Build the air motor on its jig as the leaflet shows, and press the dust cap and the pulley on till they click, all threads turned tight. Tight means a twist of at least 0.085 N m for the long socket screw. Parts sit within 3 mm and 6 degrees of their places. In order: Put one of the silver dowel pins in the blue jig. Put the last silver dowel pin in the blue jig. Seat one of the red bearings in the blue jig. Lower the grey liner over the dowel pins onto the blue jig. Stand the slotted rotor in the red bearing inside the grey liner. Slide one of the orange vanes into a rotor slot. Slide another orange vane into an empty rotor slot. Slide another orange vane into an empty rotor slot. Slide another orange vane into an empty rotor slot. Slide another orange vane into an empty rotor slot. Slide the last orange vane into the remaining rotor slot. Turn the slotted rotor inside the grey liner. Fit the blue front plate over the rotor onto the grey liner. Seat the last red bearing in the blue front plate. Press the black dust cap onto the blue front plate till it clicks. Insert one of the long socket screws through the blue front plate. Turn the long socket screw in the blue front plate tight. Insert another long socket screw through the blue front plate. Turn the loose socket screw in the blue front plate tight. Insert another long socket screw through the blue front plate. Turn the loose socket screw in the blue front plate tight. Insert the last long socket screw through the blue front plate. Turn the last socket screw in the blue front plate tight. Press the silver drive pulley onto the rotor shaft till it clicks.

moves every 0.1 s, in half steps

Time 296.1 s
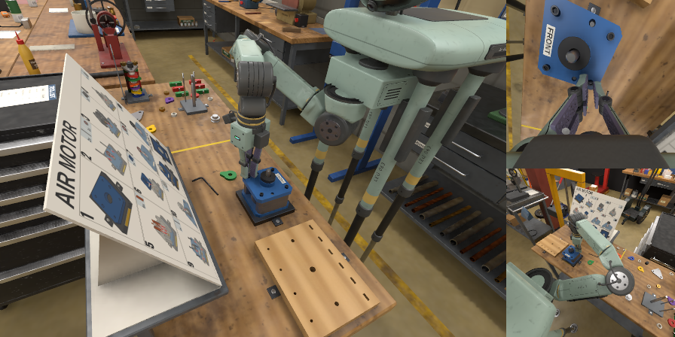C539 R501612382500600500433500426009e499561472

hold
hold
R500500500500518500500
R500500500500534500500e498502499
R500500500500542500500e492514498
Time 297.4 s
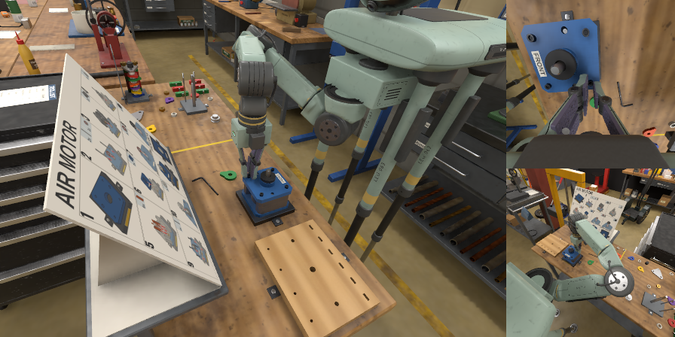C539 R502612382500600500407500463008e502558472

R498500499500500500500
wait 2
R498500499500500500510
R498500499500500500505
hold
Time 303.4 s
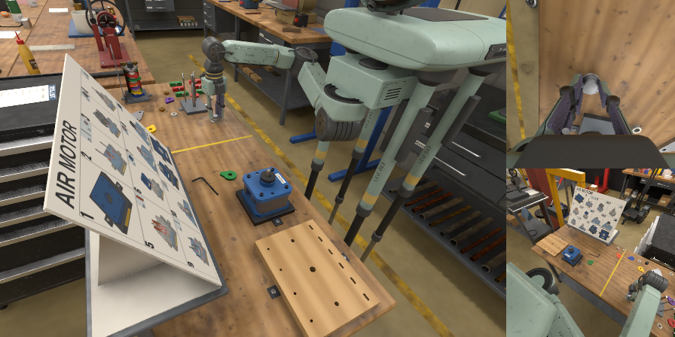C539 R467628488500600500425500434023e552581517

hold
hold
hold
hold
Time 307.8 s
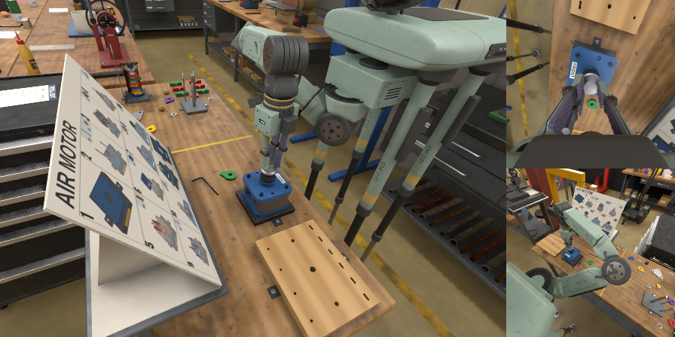C539 R515598376501600500425501434021e499554463

hold
hold
hold
R500506500
R500512500
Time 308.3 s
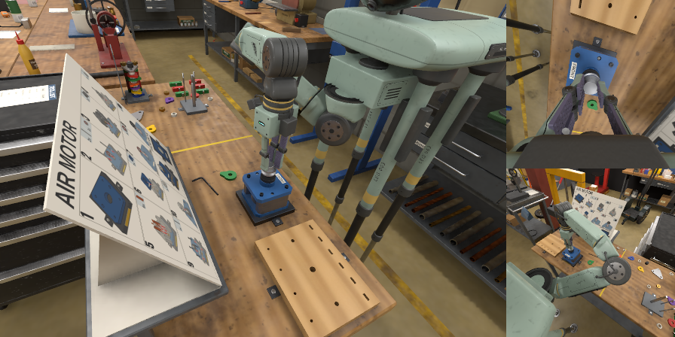C539 R515598376501600500425501433021e498555463

R500516500
R500516500
R500522500
R500524500
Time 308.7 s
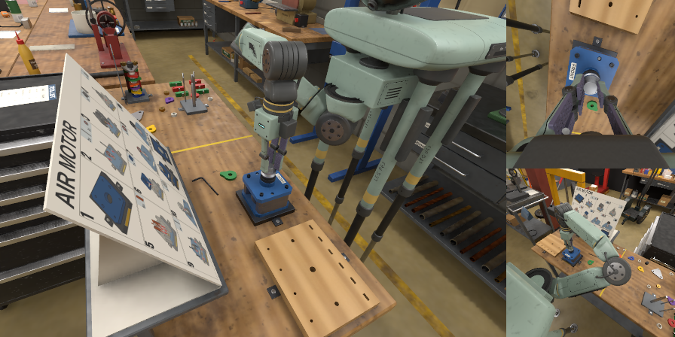C539 R515600376500600500425500434021e498555463

R500524500
hold
R500516500
R500508500
R500500500
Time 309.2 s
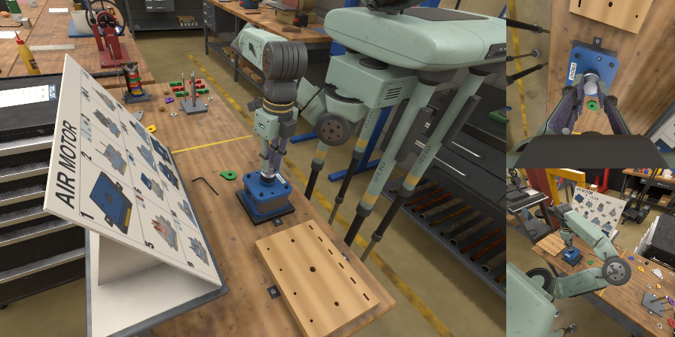C539 R515600376500600500425500434021e498555464

R500494500
hold
hold
hold
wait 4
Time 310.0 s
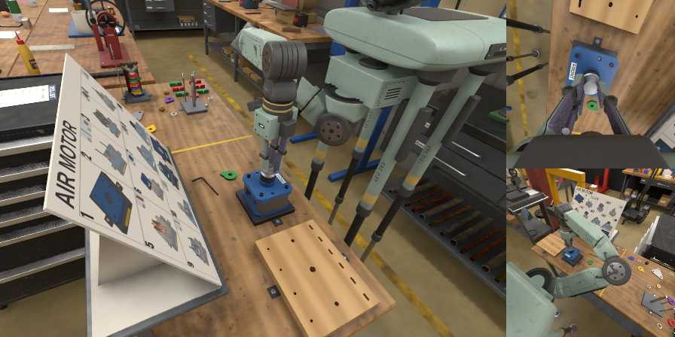C539 R515600376501600500425501433021e499555464

R500494500500500500540
R500492500500500500540
R500492500500500500540
R500498500500500500540
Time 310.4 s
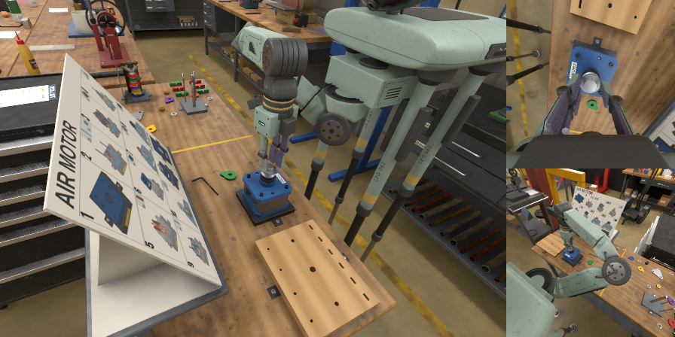C539 R515598376501600500425500433038e499554464

R500492500500500500536
R502478501e500498496
R502458501
R500442500
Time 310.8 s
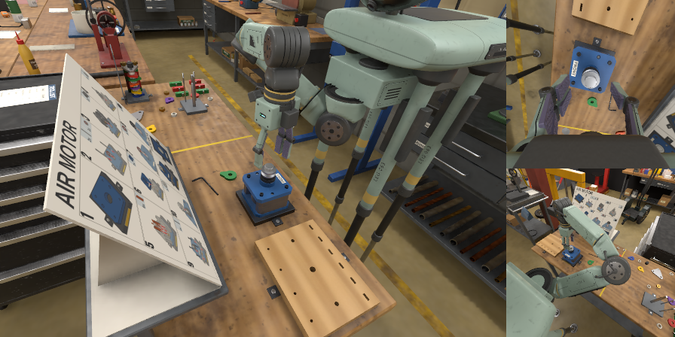C539 R515592376501600500425500433070e499554463

R500438500
R500446500
R500464500
R501478498
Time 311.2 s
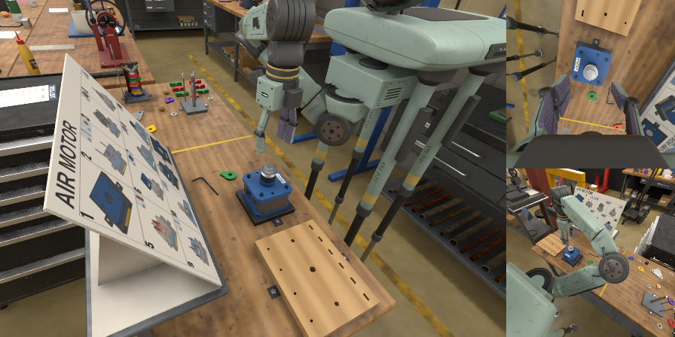C539 R515582376501600500425500433070e502549462

hold
hold
hold
hold
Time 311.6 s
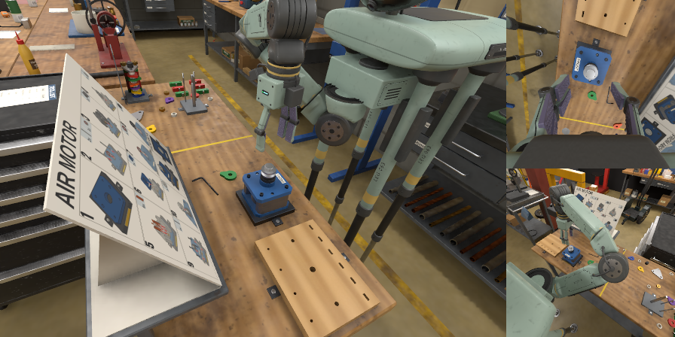C539 R515582376501600500425500433070e502548461

hold
hold
hold
hold
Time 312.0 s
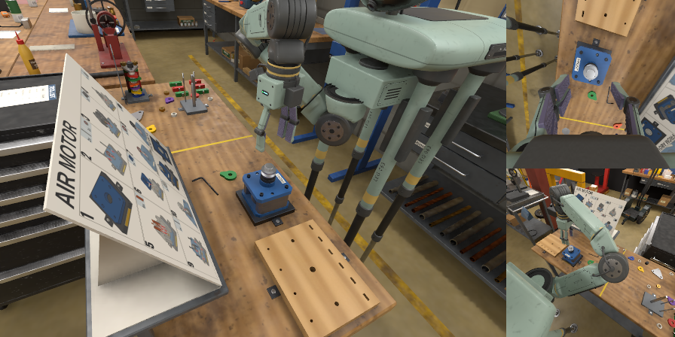C539 R515582376501600500425500433070e502548461

done
